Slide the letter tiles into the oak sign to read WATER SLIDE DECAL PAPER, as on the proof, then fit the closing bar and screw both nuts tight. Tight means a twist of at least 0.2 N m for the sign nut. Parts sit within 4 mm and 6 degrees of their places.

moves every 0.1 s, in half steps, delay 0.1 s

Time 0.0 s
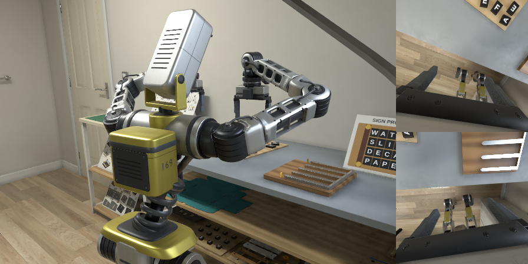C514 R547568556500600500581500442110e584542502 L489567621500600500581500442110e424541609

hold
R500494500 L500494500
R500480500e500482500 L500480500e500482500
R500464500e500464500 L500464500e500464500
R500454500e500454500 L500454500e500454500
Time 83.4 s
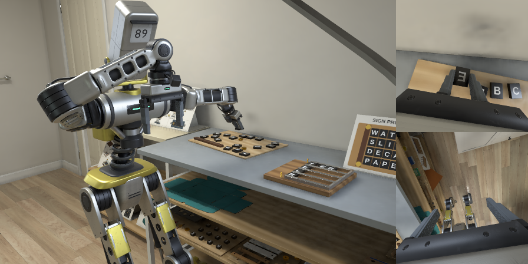C514 R471556486500600500429500430110e411530459 L559614739546582533559500419033e535557649

L510480444500528500500
L515494406500546500500
L520500378500558500500
L521502364500564500500
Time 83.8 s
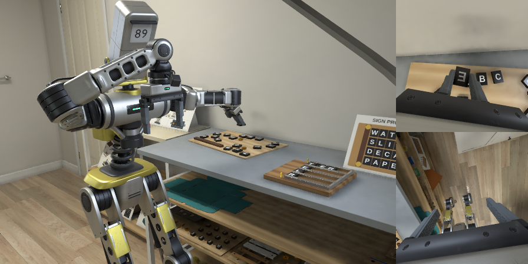C514 R471556486500600500429500430110e411530459 L561610727552582524542500409033e538559642

L521502357498568499500
L519502357498568499500
L517502356497568501500e519506435
L516502358499568502500e518492432
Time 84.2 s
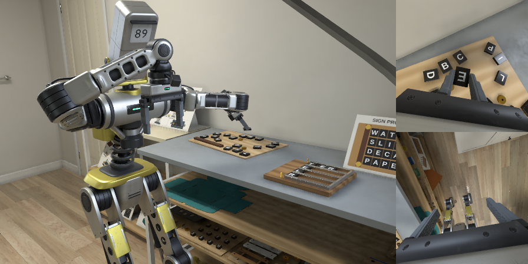C514 R471556486500600500429500430110e411530459 L565610697558582497495500400033e544562628

L514502358499568502500e517464434
L512502357498568499500e514438429
Re498498499 L512500357498568499500e507428433
L512500359499570502500e501426433
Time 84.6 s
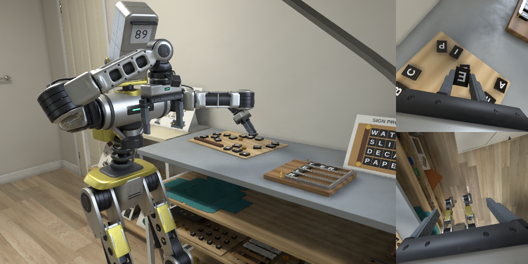C514 R471556486500600500429500430110e411530459 L569611663548582468443501418033e548551609

L509500360499570502500e494432433
L509500362499568502500e489448429
L510498365500568500500
L510498365500568500500e482484419
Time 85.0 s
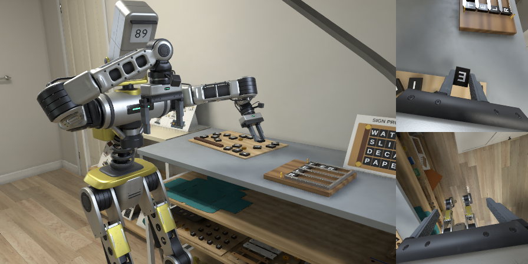C514 R471556486500600500429500430110e411530459 L571611634525582449410500456033e546541592

L507500366497566501500e477474428
L507500368498566499500e475484429
L508500370500566500500e473498428
L508500370500566500500e471506432
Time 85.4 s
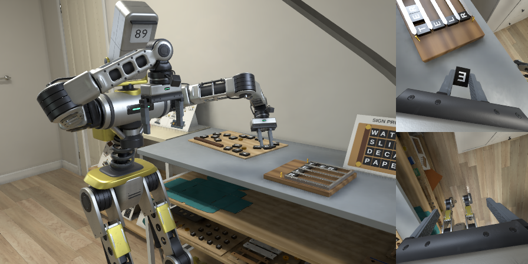C514 R471556486500600500429500430110e411530459 L573610605497582443400500505033e541538576

L508500372500566500500e473512441
L509500375500566500500e473516447
L508508383500562500500e479522460
L508520396498554499500e486528472
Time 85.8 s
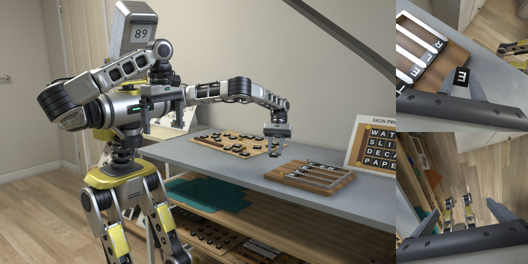C514 R471556486500600500429500430110e411530459 L574611581473582450412500547033e536540567

L507530427498538499500e495528488
L505532459498520499500e499528496
L502522486500508500500e502518501
L501508496
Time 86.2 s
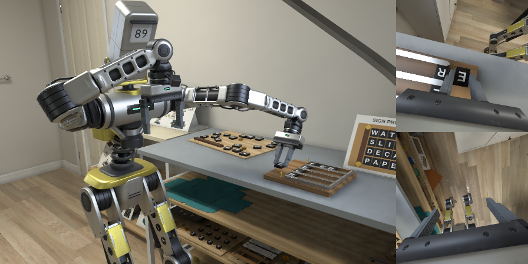C514 R471556486500600500429500430110e411530459 L576617564459582460430500572033e535547563

hold
hold
L500508500498498499500
L500516500
